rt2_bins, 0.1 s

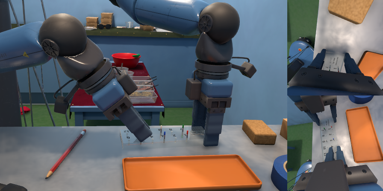R 568 -91 35, 44 43 -79, 69 -72 0, 13. L 655 19 15, 0 0 -100, 69 -72 0, 60. Camera 835 -508 276, -51 80 -32, 83 55 4

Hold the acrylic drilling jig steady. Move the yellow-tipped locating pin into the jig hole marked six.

0 128 128 128 128 128 128 255 128 128 128 128 128 128 120
